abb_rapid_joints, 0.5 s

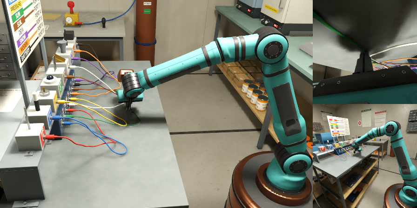R joints 6 20 95 -45 62 97, 838 -221 816, 9 -63 -77, 99 14 0, 2. Base. Camera 842 980 1521, -10 -86 -51, -99 9 4
MoveAbsJ [6.0,19.7,95.5,-44.6,62.1,97.0], vmax, fine, tool0;
g_MoveTo 2.1;
Set_base [0.0,0.0,0.0];

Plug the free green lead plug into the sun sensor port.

MoveAbsJ [2.1,16.1,100.1,-44.6,63.8,100.7], vmax, fine, tool0;
g_MoveTo 0.2;
Set_base [0.2,0.0,0.0];
